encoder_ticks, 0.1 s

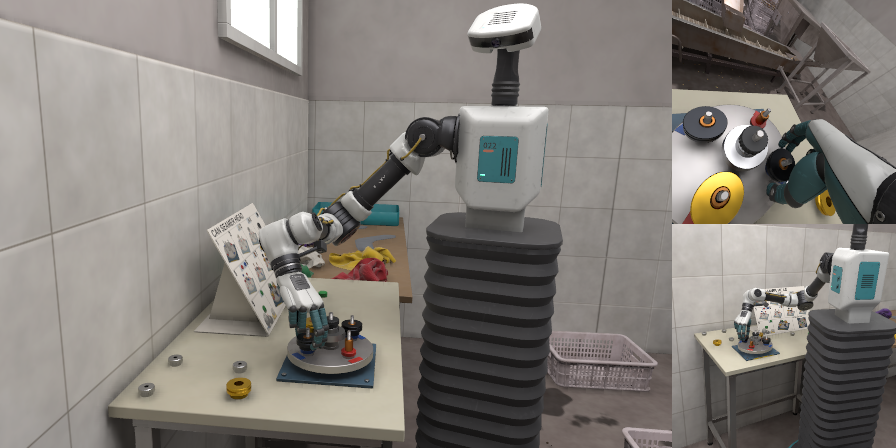R joints 2 43 105 71 -77 -46, 411 -336 927, 0 0 -100, 55 83 0, 55, tips 15 12 125, 24 81 126, 7 82 126, -10 41 62, -22 40 55. Torso joints 450. Base. Camera 1334 80 1379, -91 -35 -20, -37 93 2
2075,2539,3240,2856,1174,1524,55,15,12,125,24,81,126,7,82,126,-10,41,62,-22,40,55,450,0,0,2048

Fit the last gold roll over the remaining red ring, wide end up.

2074,2542,3244,2858,1175,1526,55,15,12,125,24,82,126,7,82,126,-10,41,64,-22,40,57,450,0,0,2048
